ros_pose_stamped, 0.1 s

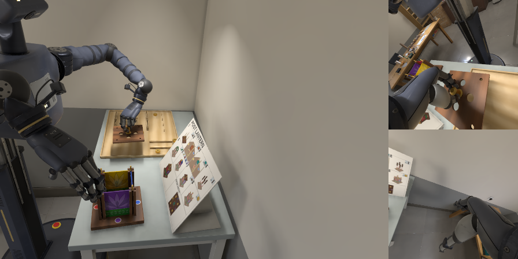R 399 -420 417, 0 0 -100, 97 -26 0, 96, tips 15 -12 123, 21 106 124, 4 106 125, -13 107 122, -28 104 102. L 347 259 156, 0 1 -100, 52 85 1, 12, tips 15 -33 124, 23 -60 125, 6 -60 126, -10 -42 59, -22 -40 54. Base. Camera 615 -836 817, 5 87 -50, 99 1 11
right_pose: {position: {x: 0.3995, y: -0.4201, z: 0.4175}, orientation: {x: 0.793, y: 0.609, z: 0.002, w: 0.000}}
right_gripper: {position: 0.0960}
right_thumb: {thumb_x: 0.0150, thumb_y: -0.0121, thumb_z: 0.1231}
right_index: {index_x: 0.0211, index_y: 0.1057, index_z: 0.1242}
right_middle: {middle_x: 0.0040, middle_y: 0.1063, middle_z: 0.1253}
right_ring: {ring_x: -0.0125, ring_y: 0.1067, ring_z: 0.1216}
right_little: {little_x: -0.0281, little_y: 0.1044, little_z: 0.1022}
left_pose: {position: {x: 0.3471, y: 0.2588, z: 0.1556}, orientation: {x: 0.272, y: 0.962, z: 0.004, w: 0.001}}
left_gripper: {position: 0.0116}
left_thumb: {thumb_x: 0.0152, thumb_y: -0.0330, thumb_z: 0.1245}
left_index: {index_x: 0.0235, index_y: -0.0597, index_z: 0.1254}
left_middle: {middle_x: 0.0062, middle_y: -0.0595, middle_z: 0.1258}
left_ring: {ring_x: -0.0098, ring_y: -0.0418, ring_z: 0.0594}
left_little: {little_x: -0.0217, little_y: -0.0401, little_z: 0.0542}
base: {forward: 0.0000, left: 0.0000, turn_left: 0.000}

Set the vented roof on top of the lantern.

right_pose: {position: {x: 0.3997, y: -0.4205, z: 0.4172}, orientation: {x: 0.793, y: 0.609, z: 0.001, w: 0.000}}
right_thumb: {thumb_x: 0.0149, thumb_y: -0.0120, thumb_z: 0.1231}
left_pose: {position: {x: 0.3533, y: 0.2088, z: 0.1765}, orientation: {x: 0.267, y: 0.964, z: 0.004, w: 0.001}}
left_gripper: {position: 0.0000}
left_thumb: {thumb_x: 0.0152, thumb_y: -0.0379, thumb_z: 0.1233}
left_index: {index_x: 0.0238, index_y: -0.0584, index_z: 0.1245}
left_middle: {middle_x: 0.0061, middle_y: -0.0559, middle_z: 0.1237}
left_ring: {ring_x: -0.0099, ring_y: -0.0419, ring_z: 0.0591}
left_little: {little_x: -0.0214, little_y: -0.0401, little_z: 0.0544}
base: {forward: 0.0002, left: 0.0000, turn_left: 0.000}
